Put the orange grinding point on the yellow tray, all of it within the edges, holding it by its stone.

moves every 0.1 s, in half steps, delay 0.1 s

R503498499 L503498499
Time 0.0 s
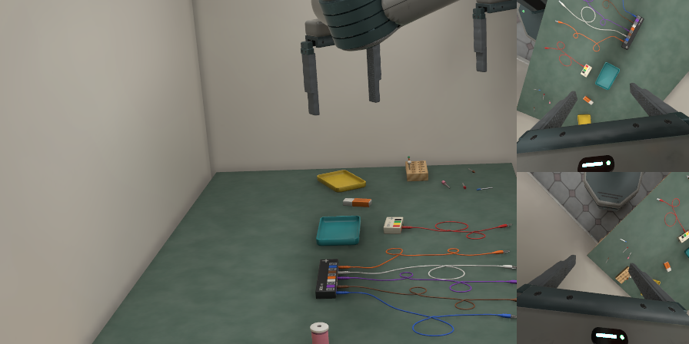C517 R633603732500600500411500455128e714564728 L535602660500600500411500455128e535545575

L507500509
L515504523
L530512550502502501500
L543520577502506501500
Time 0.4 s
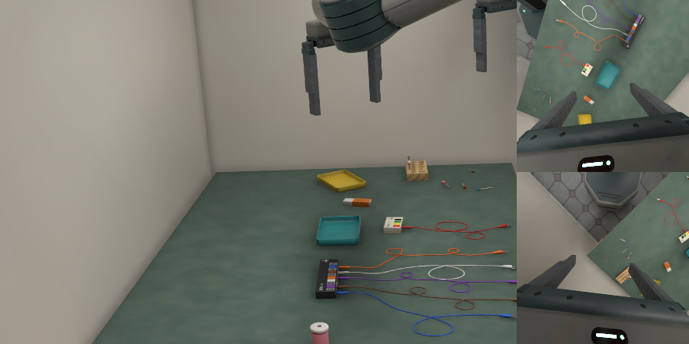C517 R633603732500600500411500455128e714564728 L536603662500600500411500455128e536546577

L554528598504510500500
L560532611506514500500
L562536617508518501500
L564540617511522500496
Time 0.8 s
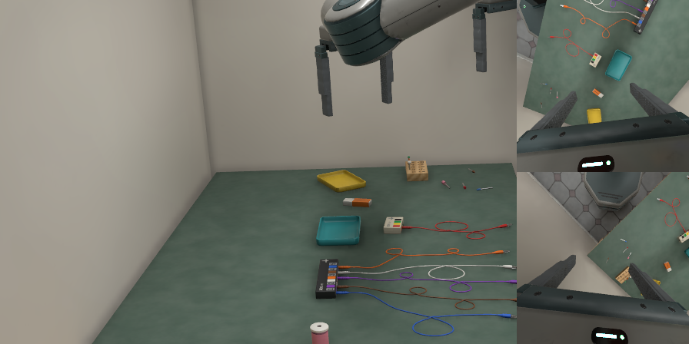C517 R633603732500600500411500455128e714563728 L543607676501600502409501459128e538553591

L564542617513524501500
L563544615513524501485
L562546617512524503500
L563548615512524503485
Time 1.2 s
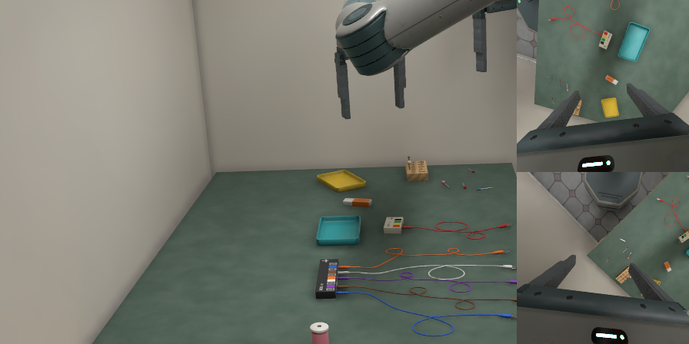C517 R633603732500600500411500455128e714564728 L554615698502600508404504473113e544561607

L563552615514526503500
L561554614514526503484
L560558611514526503500
L558562609514528503485
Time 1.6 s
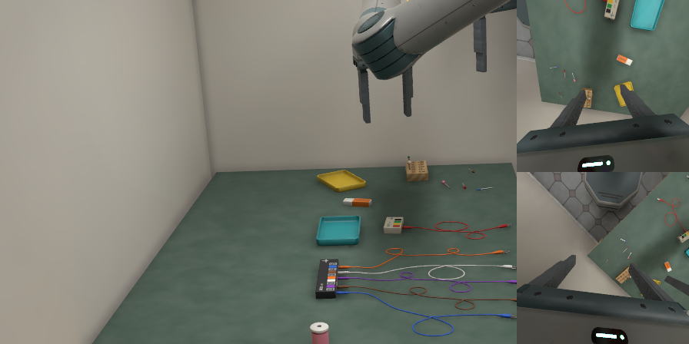C517 R633603732500600500411500455128e713564728 L564625718502599514401504488082e552566622

L558566609516528504500
L555570605517530507497
L553572600515526506500
L549574590513522505500
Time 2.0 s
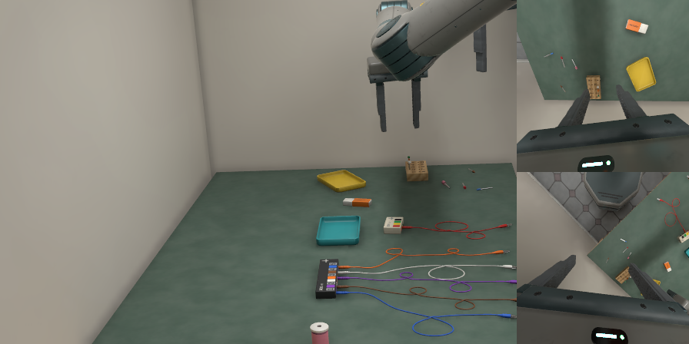C517 R633603732500600500411500455128e713564728 L572635734503598520400503503064e563570635

L538568573509516504500
L528556550
L517536528
L508518512504500501500
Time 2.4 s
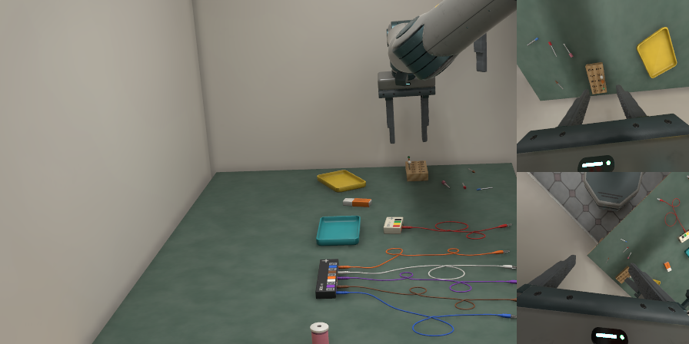C517 R633603732500600500411500455128e713564728 L580647748504597525401501514064e573573646

hold
hold
hold
hold
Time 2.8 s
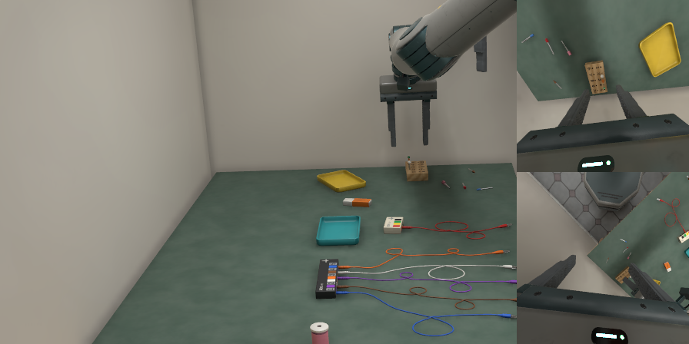C517 R633603732500600500411500455128e713564728 L580649749504597526401500514064e575573647

hold
hold
L503496497
hold
hold
L501496496
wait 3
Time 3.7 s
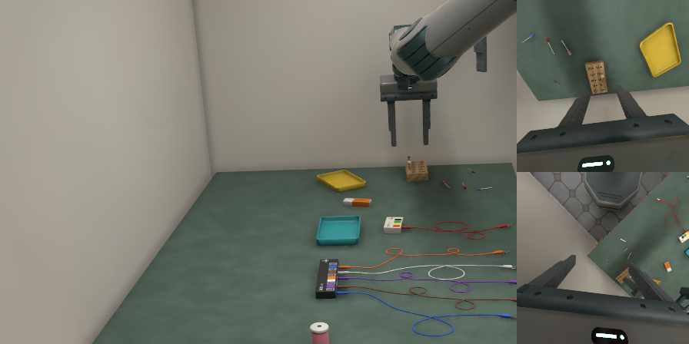C517 R633603732500600500411500455128e713564728 L580649749503597526401500514064e575573646

L502508501500500500491
L502522501500500500460
L501542503500500500460
L501554503500500500486
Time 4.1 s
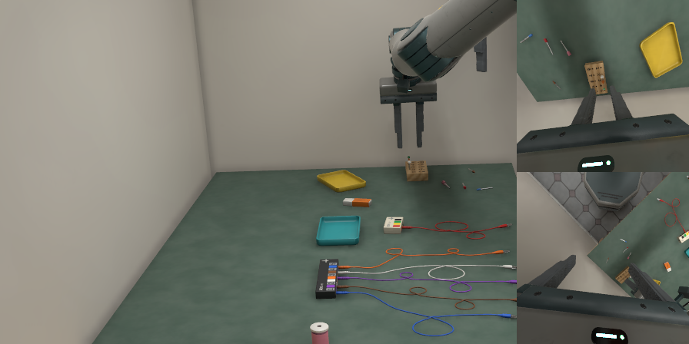C517 R633603732500600500411500455128e713564728 L580650749504597526401500514034e576574647

L501552503
L500544500
L502530501
L501522498
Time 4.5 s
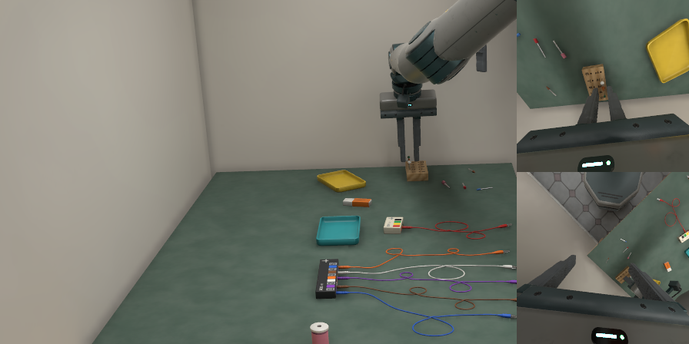C517 R633603732500600500411500455128e713564728 L580660750504597526401500514020e580576649

L501512498
hold
hold
hold
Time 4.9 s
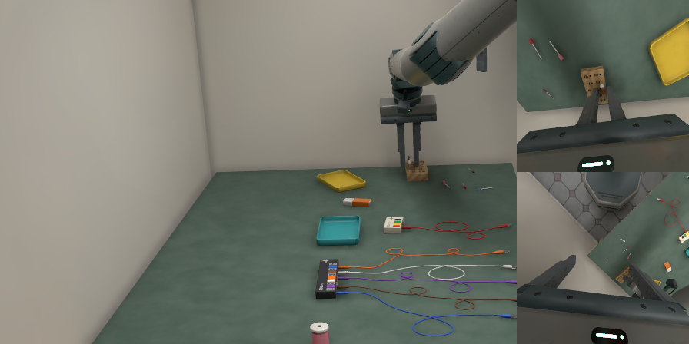C517 R633603732500600500411500455128e713564728 L580662750504597526401500514020e581576650

L503498497500500500480
hold
hold
hold
L501496498
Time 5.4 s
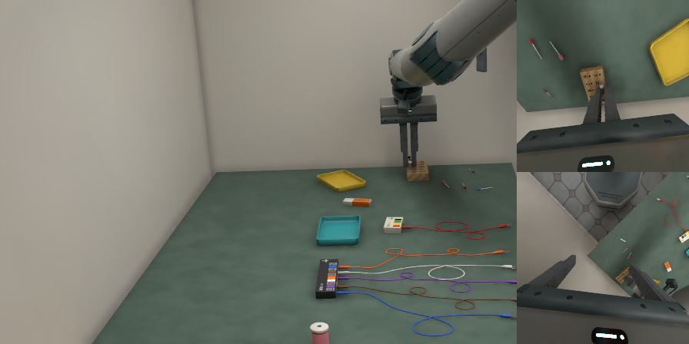C517 R633603732500600500411500455128e713564728 L580663750504597526401500514008e581577649

L501488498
L501478498
L501464498e486486503
L499456497502498501500e479484498
L489448496510494502500
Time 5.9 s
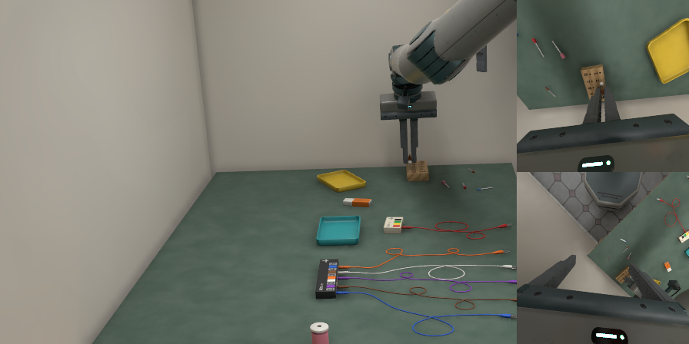C517 R633603732500600500411500455128e713564728 L580660750504597526401500514008e580576649

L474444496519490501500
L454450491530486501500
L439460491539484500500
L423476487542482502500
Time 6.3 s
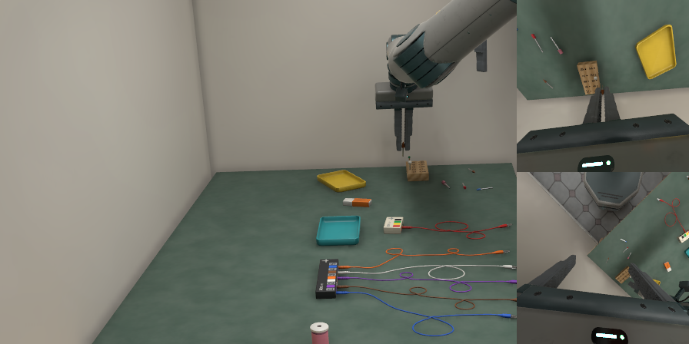C517 R633603732500600500411500455128e713564728 L575651750501593537400498508008e573576642

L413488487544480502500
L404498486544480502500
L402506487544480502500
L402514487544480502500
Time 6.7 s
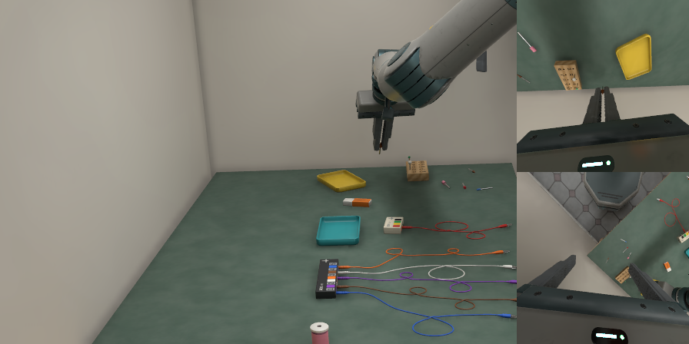C517 R633603732500600500411500455128e713564728 L560649748495581558400497496008e566581626

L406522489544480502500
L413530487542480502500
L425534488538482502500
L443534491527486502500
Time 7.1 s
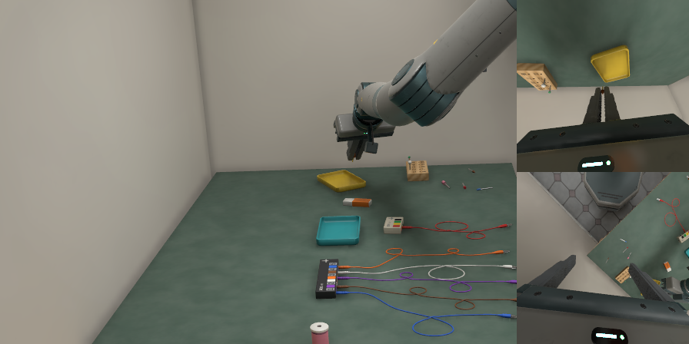C517 R633603732500600500411500455128e713564728 L544653746487565575401499484008e566586615

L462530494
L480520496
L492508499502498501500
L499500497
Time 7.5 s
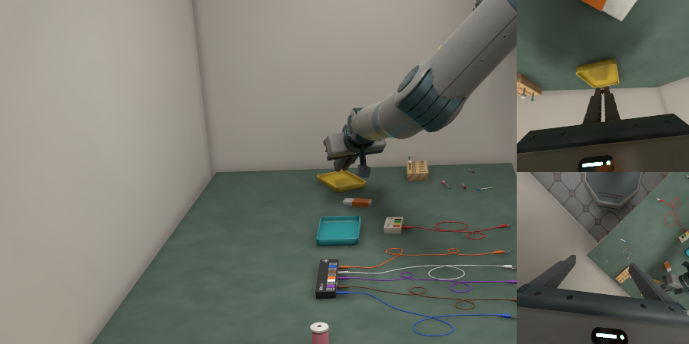C517 R633603732500600500411500455128e713564728 L537658745483557580402500479008e569589613

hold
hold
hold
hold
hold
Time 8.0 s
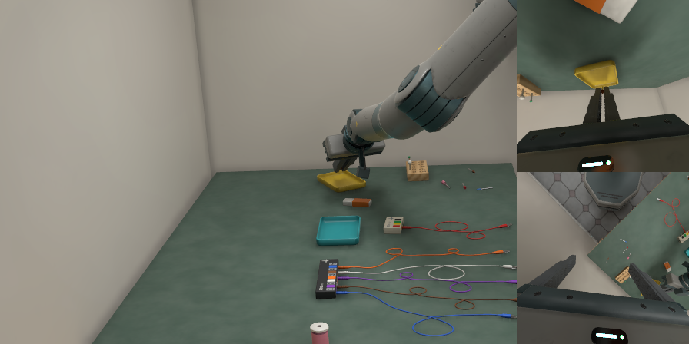C517 R633603732500600500411500455128e713564728 L537659745483557580402500479008e569589614

L506496500
hold
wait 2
L504506500500500500506
L505516498
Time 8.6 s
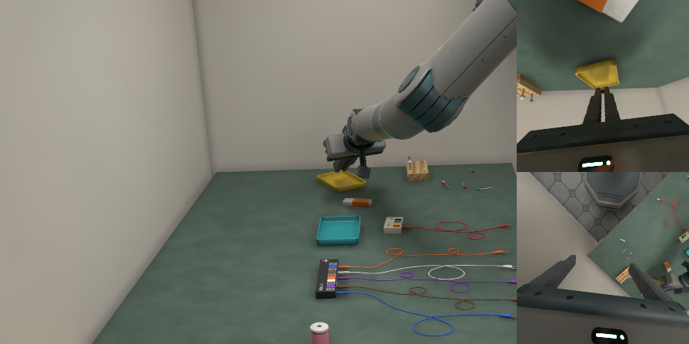C517 R633603732500600500411500455128e713564728 L537659745483557580402500479008e569589614

L503522497
L505520493
L506516491
L506514490
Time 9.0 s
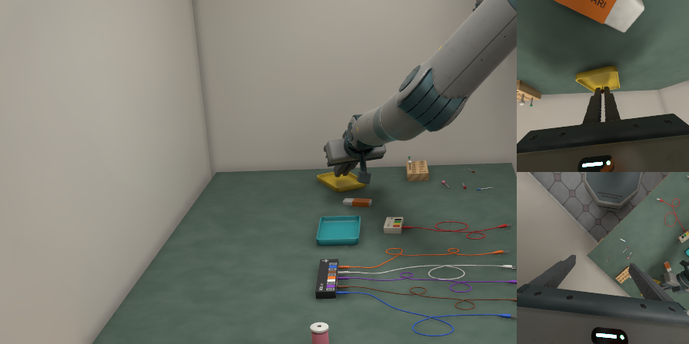C517 R633603732500600500411500455128e713564728 L537662745483557580402500479008e569589615

L506512490
L506510491
hold
hold
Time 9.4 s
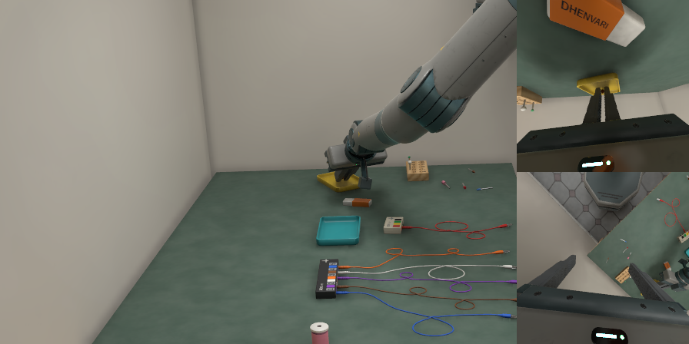C517 R633603732500600500411500455128e713564728 L537664744483557580402500479008e570590615

hold
hold
L504498500500500500516
hold
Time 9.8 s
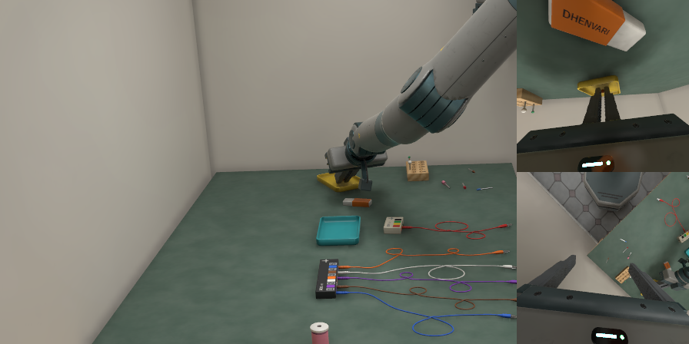C517 R633603732500600500411500455128e713564728 L537665743483557580402500479008e570590615

hold
hold
L505496498
L506486496
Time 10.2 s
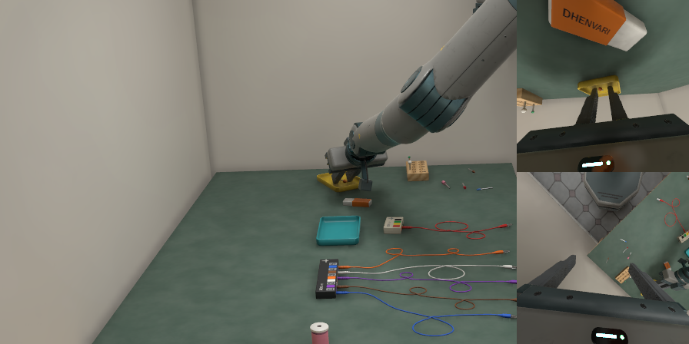C517 R633603732500600500411500455128e713564728 L537665743483557580402500479024e570590615

L506472491
L507450483
L508430475
L511416461
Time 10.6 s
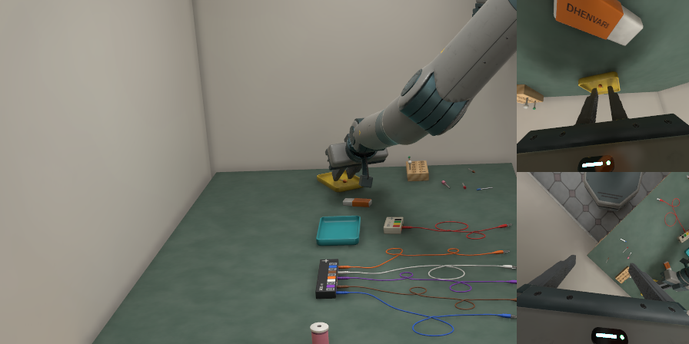C517 R633604732500600500411500455128e713564728 L538662742483557580402500479024e570590612

L513406451
L514412448
L513424449
L512444459
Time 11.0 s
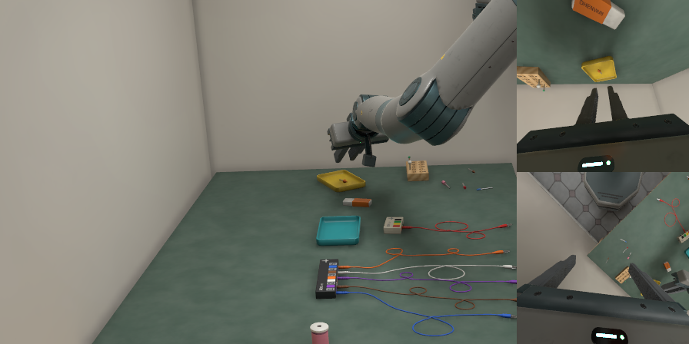C517 R633603732500600500411500455128e713564728 L539650736483558580402500479024e567591599

L509462471
L508478484
hold
L503494497
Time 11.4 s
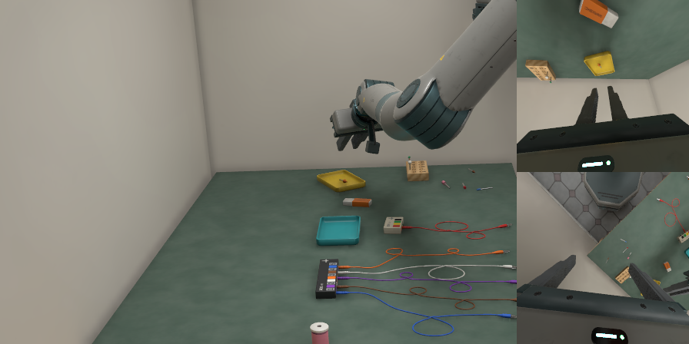C517 R633603732500600500411500455128e713564728 L541641730483558580402500479024e564590592

hold
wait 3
L500496500
hold
hold
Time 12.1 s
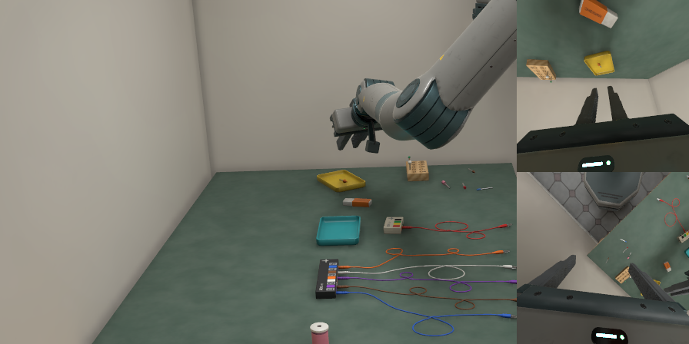C517 R633603732500600500411500455128e713564728 L540640729483557580402500479024e564590591

L503498499
hold
hold
hold
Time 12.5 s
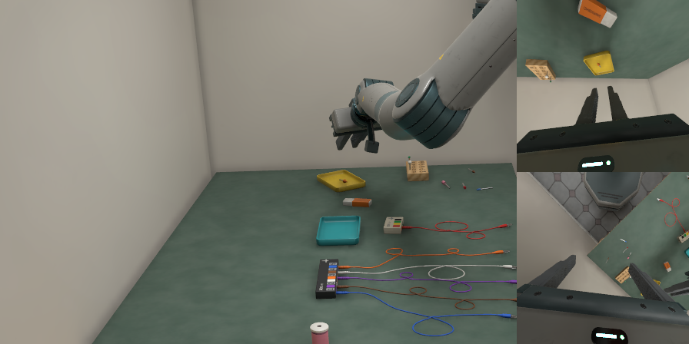C517 R633603732500600500411500455128e713564728 L540640729483557580402500479024e564590591

hold
hold
hold
hold
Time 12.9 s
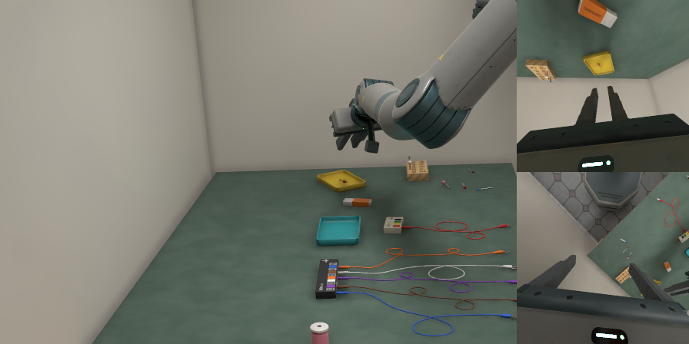C517 R633603732500600500411500455128e713564728 L540640729483557580402500479024e564590591

done
